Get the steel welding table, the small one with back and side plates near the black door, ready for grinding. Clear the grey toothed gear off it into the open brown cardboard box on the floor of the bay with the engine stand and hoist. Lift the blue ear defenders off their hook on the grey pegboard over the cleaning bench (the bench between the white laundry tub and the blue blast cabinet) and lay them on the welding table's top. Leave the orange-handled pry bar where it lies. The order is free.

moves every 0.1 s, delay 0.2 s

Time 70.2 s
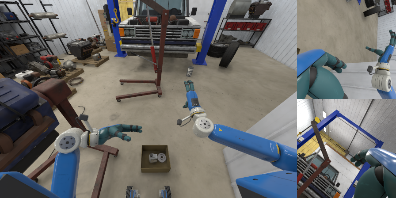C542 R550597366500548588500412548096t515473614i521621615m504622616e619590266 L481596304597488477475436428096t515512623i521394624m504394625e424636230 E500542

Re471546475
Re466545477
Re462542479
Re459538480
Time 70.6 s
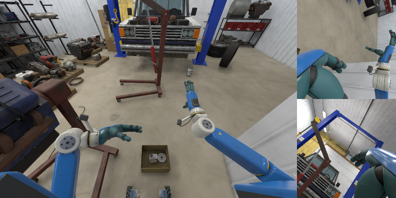C542 R550597366500548588500412548096t515473614i521621615m504622616e610609255 L481596304597488477475436428096t515512623i521394624m504394625e424636229 E500542

R500498499e457533483 L499499499
Re456529485
Re455525488
Re456521490
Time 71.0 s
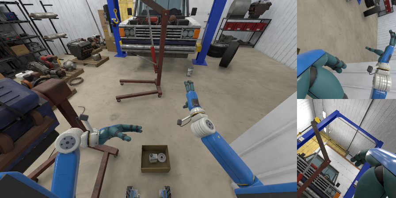C542 R550597366500548588500412548096t515473614i521621615m504622616e594625247 L481596304597488477475436428096t515512623i521394624m504394625e424636230 E500542

Re457517492
Re458513494
Re460510496
Re461508497
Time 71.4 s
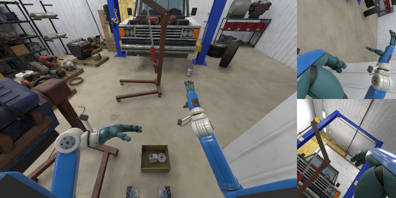C542 R550597366500547588500412547096t515473614i521621615m504622616e576634243 L481596304597488477475436428096t515512623i521394624m504394625e424636230 E500542

Re462506498
Re468504499
hold
hold
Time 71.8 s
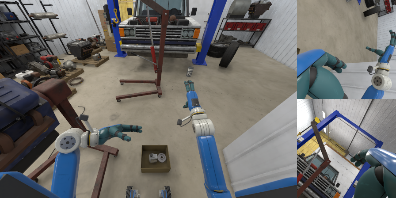C542 R550597366500547588500412547096t515473614i521621615m504622616e560637241 L481596304597488477475436428096t515512623i521394624m504394625e424636230 E500542

hold
hold
E500490
E500469
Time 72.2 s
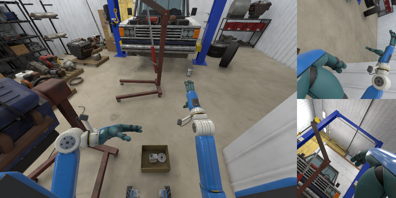C542 R550597366500547588500412547096t515473614i521621615m504622616e556637241 L481596304597488477475436428096t515512623i521394624m504394625e424636230 E500542

E500446
E500439
E500454
hold
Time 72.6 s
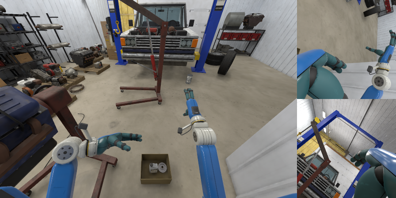C536 R550599366500547588500412547096t515473614i521621615m504622616e556639241 L481598304597488477475436428096t515512623i521394624m504394625e424638229 E500536

hold
hold
hold
hold
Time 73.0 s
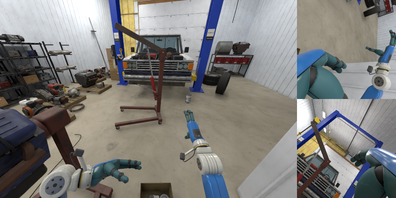C527 R550602365500547588500412547096t515473614i521621615m504622616e556642240 L481601303597488477475436428096t515512623i521394624m504394625e424641228 E500527

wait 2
B499501500
B495502501
B491503502
B487504502
B484505502
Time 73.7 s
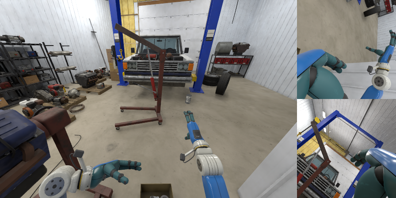C527 R550602365500547588500412547096t515473614i521621615m504622616e555642239 L481601303597488477475436428096t515512623i521394624m504394625e424641228 E500527

B480507503
B476508504
B472509504
B468510505
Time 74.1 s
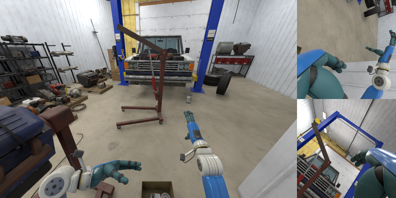C527 R550602365500547588500412547096t515473614i521621615m504622616e555642240 L481601303597488477475436428096t515512623i521394624m504394625e424641228 E500527

B466512505
B463513506
B458514506
B455514507
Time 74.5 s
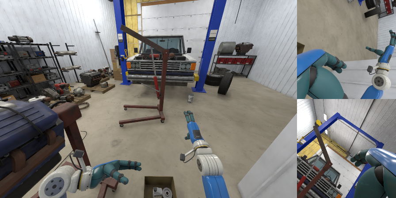C527 R550602365500547588500412547096t515473614i521621615m504622616e555642240 L481601303597488477475436428096t515512623i521394624m504394625e424641228 E500527

B453515507
B450517508
B447518508
B444518508
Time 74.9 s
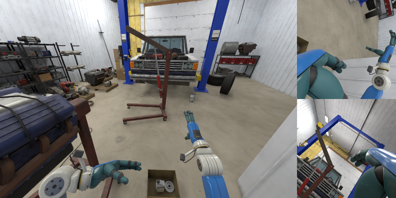C527 R550602365500547588500412547096t515473614i521621615m504622616e556642240 L481601303597488477475436428096t515512623i521394624m504394625e424641228 E500527

B441519509
B440520510
B437521510
B435521510
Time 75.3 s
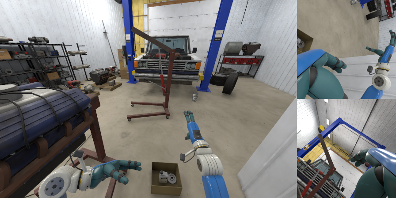C527 R550602365500547588500412547096t515473614i521621615m504622616e556642240 L481601303597488477475436428096t515512623i521394624m504394625e424641228 E500527

B434521510
B433522510
B430523510
B430523511
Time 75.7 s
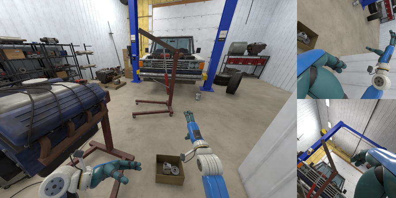C527 R550602365501547588500412547096t515473614i521621615m504622616e556642240 L481601303597488477475436428096t515512623i521394624m504394625e424641228 E500527

B428523511
B429523511
B427524511
B427524511
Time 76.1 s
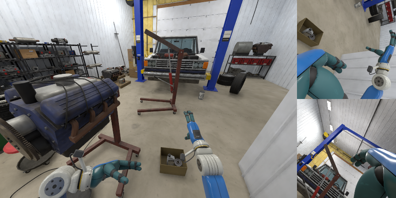C527 R550602365501547588500412547096t515473614i521621615m504622616e556642240 L481601303597488477475436428096t515512623i521394624m504394625e424641228 E500527

B427524511
B427523511
B427524511
B427524512
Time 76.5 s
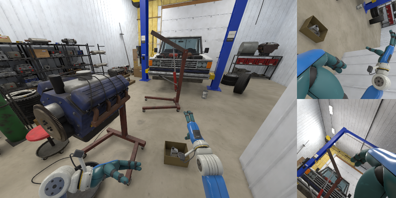C527 R550602365501547588500412547096t515473614i521621615m504622616e556642240 L481601303597488477475436428096t515512623i521394624m504394625e424641228 E500527

B429523511
B429523511
B431522511
B431522511
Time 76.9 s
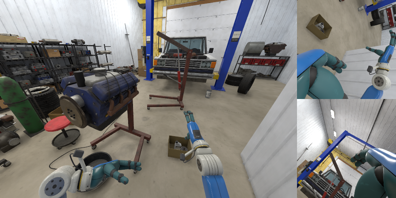C527 R550602365501547588500412547096t515473614i521621615m504622616e556642240 L481601303597488477475436428096t515512623i521394624m504394625e424641228 E500527

B434522510
B435522510
B437521509
B438520509
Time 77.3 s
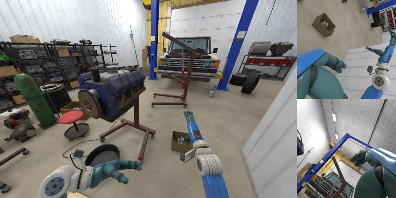C527 R550602365501547588500412547096t515473614i521621615m504622616e556642240 L481601303597488477475436428096t515512623i521394624m504394625e424641229 E500527

B441519509
B443518509
B446518508
B448517508
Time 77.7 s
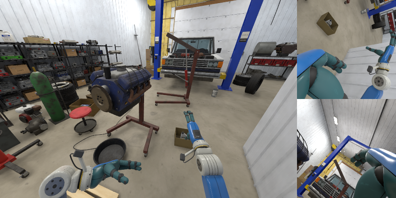C527 R550602365501547588500412547096t515473614i521621615m504622616e556642240 L481601303597488477475436428096t515512623i521394624m504394625e425641229 E500527

B451516508
B455515507
B458514506
B461513506
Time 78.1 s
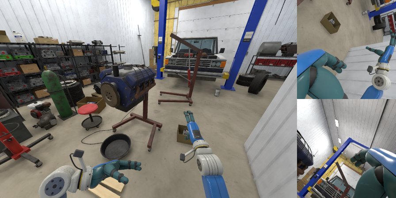C527 R550602365501547588500412547096t515473614i521621615m504622616e556642240 L481601303597488477475436428096t515512623i521394624m504394625e424641229 E500527

B464512506
B467511505
B471509504
B475508504
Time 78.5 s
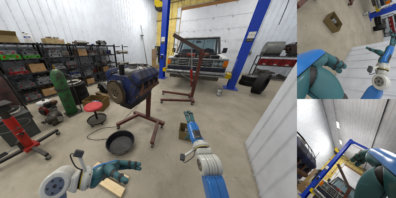C527 R550602365501547588500412547096t515473614i521621615m504622616e556642240 L481601303597488477475436428096t515512623i521394624m504394625e424641229 E500527

B479507504
B482506503
B486505502
B490504501
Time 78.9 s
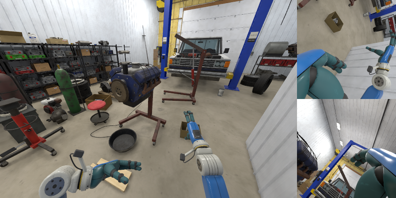C527 R550602365501547588500412547096t515473614i521621615m504622616e556642241 L481601303597488477475436428096t515512623i521394624m504394625e424641229 E500527

B494502501
hold
hold
hold
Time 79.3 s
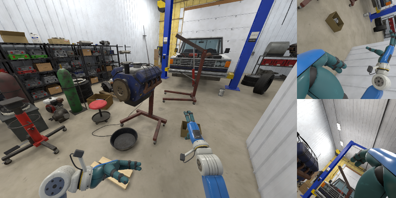C527 R550602365501547588500412547096t515473614i521621615m504622616e556642241 L481601303597488477475436428096t515512623i521394624m504394625e425641229 E500527

hold
hold
hold
hold
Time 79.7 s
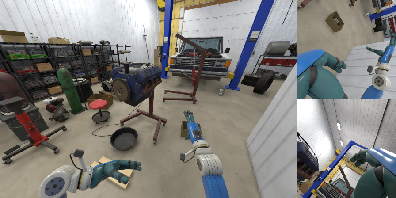C527 R550602365500547588500412547096t515473614i521621615m504622616e556642240 L481601303597488477475436428096t515512623i521394624m504394625e424641228 E500527

hold
hold
B501501501
B503504504
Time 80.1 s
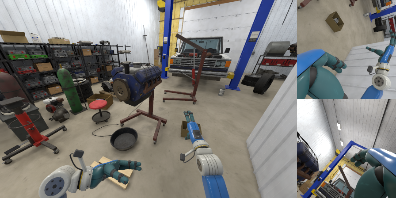C527 R550602365500547588500412547096t515473614i521621615m504622616e556642240 L481601303597488477475436428096t515512623i521394624m504394625e424641228 E500527

B505507507
B507510510
B509513513
B511516516
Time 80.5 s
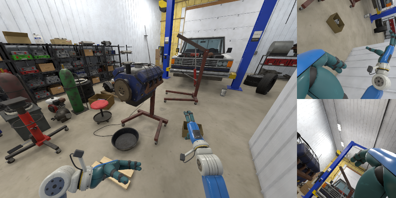C527 R550602365500547588500412547096t515473614i521621615m504622616e555642240 L481601303597488477475436428096t515512623i521394624m504394625e424641229 E500527

B513519520
B515521522
B517524525
B518527528
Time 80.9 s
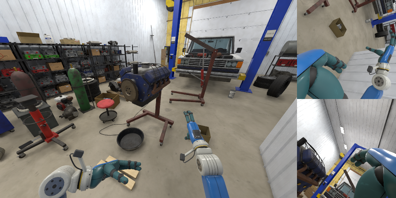C527 R550602365500547588500412547096t515473614i521621615m504622616e556642239 L481601303597488477475436428096t515512623i521394624m504394625e425641228 E500527

B520530530
B522533533
B524535536
B525538538
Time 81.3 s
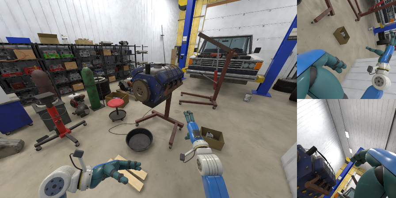C527 R550602365500547588500412547096t515473614i521621615m504622616e557642238 L481601303597488477475436428096t515512623i521394624m504394625e425641228 E500527

B527540540
B529543543
B530545545
B531547547
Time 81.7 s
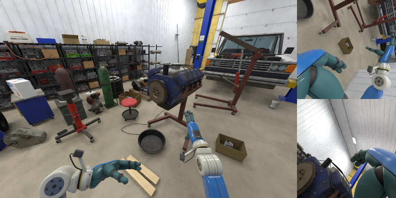C527 R550602365500547588500412547096t515473614i521621615m504622616e557642238 L481601303597488477475436428096t515512623i521394624m504394625e425641228 E500527

B532549549
B533552552
B534553554
B535554555
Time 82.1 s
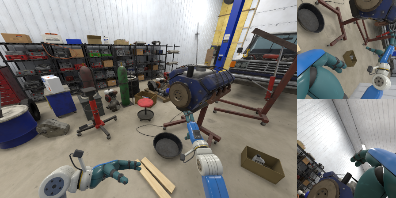C527 R550602365500547588500412547096t515473614i521621615m504622616e558642237 L481601303597488477475436428096t515512623i521394624m504394625e426641228 E500527

B536556556
B537558557
B539560559
B538560560
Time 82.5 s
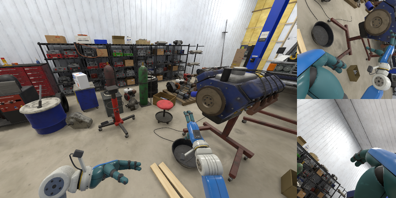C527 R550602365500547588500412547096t515473614i521621615m504622616e558642236 L481601303597488477475436428096t515512623i521394624m504394625e426641228 E500527

B539562562
B540562562
B541563563
B541564564
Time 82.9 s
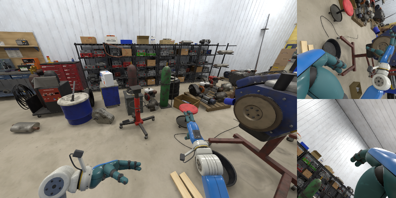C527 R550602365500547588500412547096t515473614i521621615m504622616e558642236 L481601303597488477475436428096t515512623i521394624m504394625e427641227 E500527

B541565565
B541565565
B541565565
B542566565
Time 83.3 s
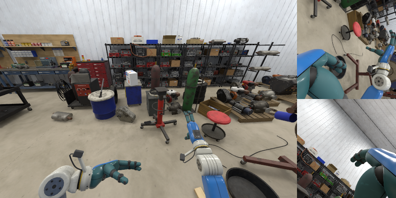C527 R550602365500547588500412547096t515473614i521621615m504622616e558642236 L481601303597488477475436428096t515512623i521394624m504394625e427641227 E500527

B541565564
B541566566
B541565565
B541565564
